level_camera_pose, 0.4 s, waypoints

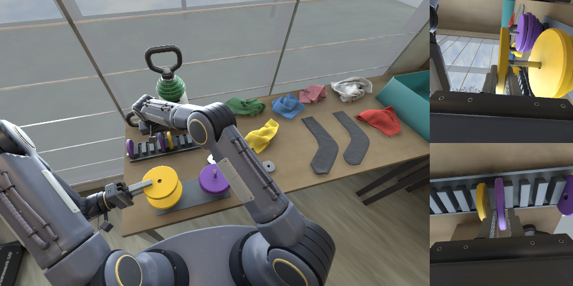R -250 646 522, -6 97 23, -97 0 -26, 22. L -226 593 262, 91 1 42, -1 100 0, 14. Base. Camera 756, 0 80 60, 100 0 0
R438661381494597523403500474022 L443648316591501542499600500014 B500500500

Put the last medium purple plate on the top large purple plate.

R437666381494597523403500475022 L443659316591501542500600500000
